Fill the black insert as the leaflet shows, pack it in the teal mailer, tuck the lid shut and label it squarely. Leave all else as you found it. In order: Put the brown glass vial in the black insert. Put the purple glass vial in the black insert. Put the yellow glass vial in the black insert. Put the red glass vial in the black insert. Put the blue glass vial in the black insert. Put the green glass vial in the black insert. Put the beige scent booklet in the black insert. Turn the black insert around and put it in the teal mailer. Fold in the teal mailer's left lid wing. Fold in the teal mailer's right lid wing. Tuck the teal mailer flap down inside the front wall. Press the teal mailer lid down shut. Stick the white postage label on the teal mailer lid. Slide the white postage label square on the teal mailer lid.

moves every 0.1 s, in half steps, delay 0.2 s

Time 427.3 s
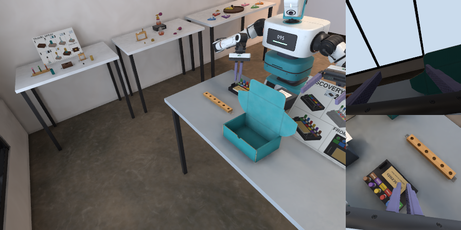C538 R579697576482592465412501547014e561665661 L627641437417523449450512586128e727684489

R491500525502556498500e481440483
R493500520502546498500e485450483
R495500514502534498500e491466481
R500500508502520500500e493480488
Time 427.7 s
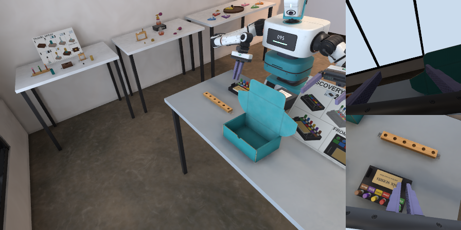C538 R577697582470592476439501579014e557653658 L627641437417523449450512586128e727684489

Re498494496
R500500500500500500500
hold
hold
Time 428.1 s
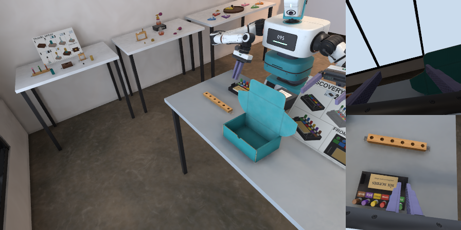C538 R576697583467593481449500586014e557651656 L627641437417523449450512586128e727684489

R496508498
R494518496e500498508
R494528498e499494512
R494534498e501502510
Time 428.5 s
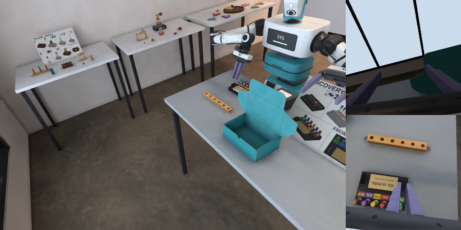C538 R576698583468593481449500586014e557651657 L627641437417523449450512586128e727684489

R496536498
R498534500
R500528500
R500520500
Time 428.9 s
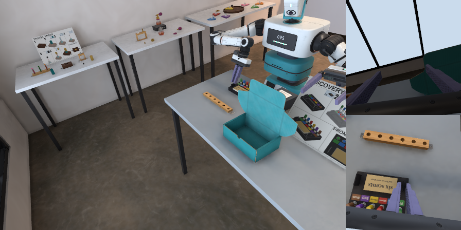C538 R575706582468593481449500586014e557653659 L627641437417523449450512586128e727684489

R500512500
hold
R502500500
hold
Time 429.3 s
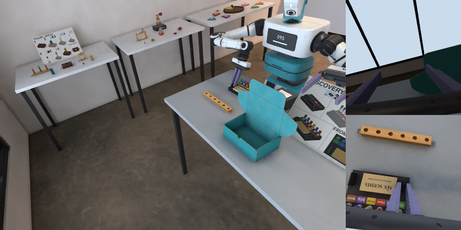C538 R575709582468593481449500586014e558655659 L627641437417523449450512586128e727684489

hold
hold
R500500500500500500486 L500500500500500500460
L500500500500500500460
L500500500500500500460
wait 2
